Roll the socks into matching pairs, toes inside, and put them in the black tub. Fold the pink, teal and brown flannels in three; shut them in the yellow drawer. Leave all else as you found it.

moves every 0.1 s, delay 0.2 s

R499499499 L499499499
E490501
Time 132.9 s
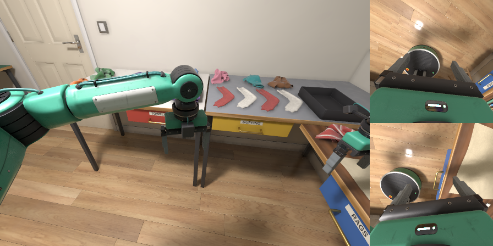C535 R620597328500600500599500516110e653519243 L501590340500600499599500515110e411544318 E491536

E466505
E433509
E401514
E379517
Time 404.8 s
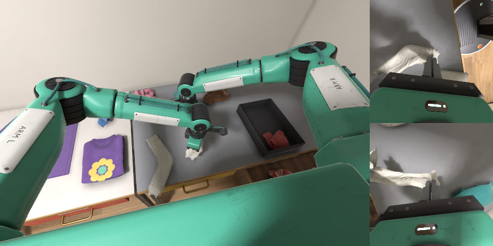C554 R502656367500600500441500581004e585563346 L511656329500600500469500405002e423571320 E488554

hold
hold
hold
hold
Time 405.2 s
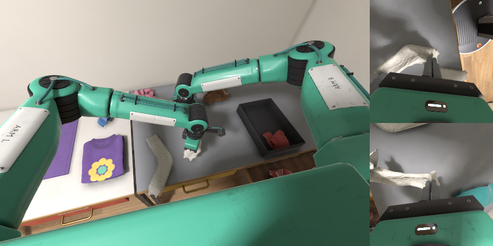C554 R501655367499600500441500581004e584562346 L510655328500600499469500405002e422570320 E488554

hold
R499499499
hold
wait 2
R486499481 L486500481
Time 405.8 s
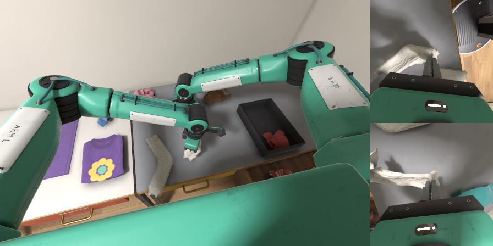C554 R501655367499600500441500581004e585563346 L510655328500600500469500405002e422570320 E488554

R473500464 L473500464
R467499459500500499500 L467499459
R468499463e473503504 L468499462500500500500
R472500467e473503503 L472500467
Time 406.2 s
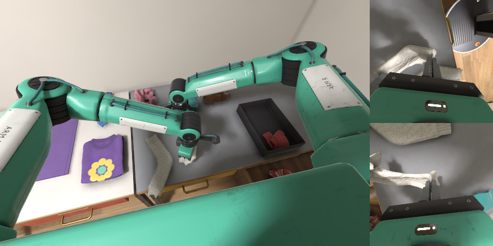C554 R495655359499600500441500581004e580563346 L504655321500600500469500405002e416570319 E488554

R475500470e475505502 L475500470
R477500474e476504502 L477501474
R478500478 L479500477
R481499482 L481500481
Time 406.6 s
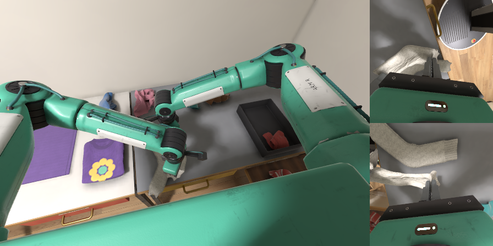C554 R482656344500600499442500581004e570565348 L491656305500600500469500405002e405570316 E488554

R484499485 L484500485
R488500489 L488500489
R491501493 L492501492e492497497
R494503497 L494503497
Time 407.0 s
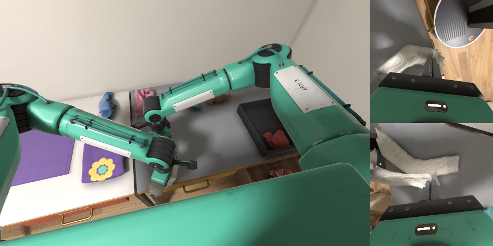C554 R475655337500600499442500581004e562566349 L484655298500600500469500405002e398570313 E488554

R496505501 L495506501
R496509504 L496509505
R496512506 L496512507
R496513508 L495513508
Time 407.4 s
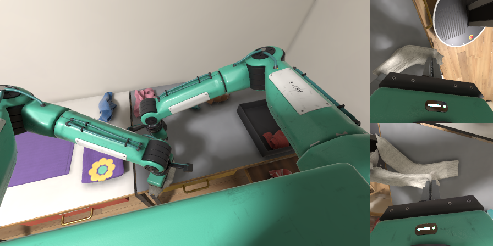C554 R472658337500600499442501581004e558568348 L481657297500600499469500405002e395570312 E488554

R495512508 L495513508501500500500
R494511508 L494511509
R494511509 L494510509
R493510510 L493510510
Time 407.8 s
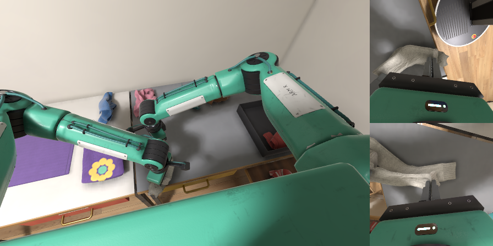C554 R470663340500600499442501581004e556571348 L479663301500600500469500405002e394573311 E488554

R493509510 L493510509
R494508508 L494509507
R495508505 L495508505
R497508502 L497507502
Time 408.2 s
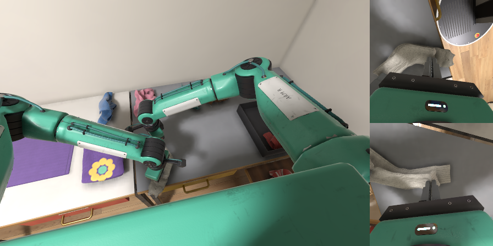C554 R467668344500600499442501581004e552575347 L476667305500600500469500405002e392574309 E488554

R498507499 L499507500
R499506498 L500507498
R500506498 L500506498
R501506497e496502499 L500506497
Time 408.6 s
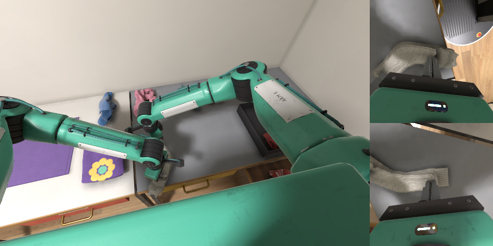C554 R465672345500600499441500581004e550577346 L474671307500600500469500405002e391576308 E488554

R501505496 L500505496
L500503497
hold
hold
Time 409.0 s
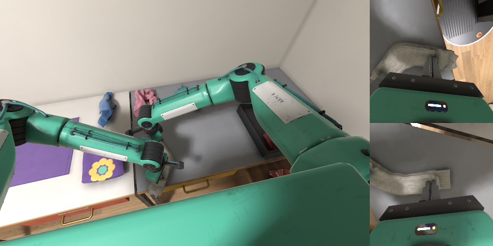C554 R465674344500600499441500581004e549578346 L474674306500600500469500405002e391578308 E488554

hold
hold
hold
R502500500 L502499499
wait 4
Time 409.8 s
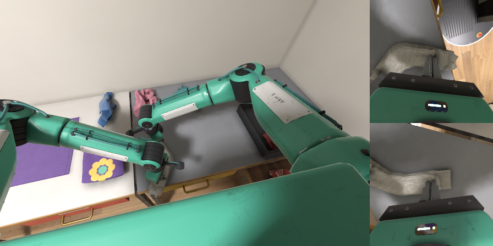C554 R465675345500600499441500581004e550578346 L475674306500600500469500405002e391578308 E488554

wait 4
R501500499500500500490 L500500500500503500490
R501501499 L500501500500506500500
R500501499 L500502499500508500500
R500501499 L500502499500508500500
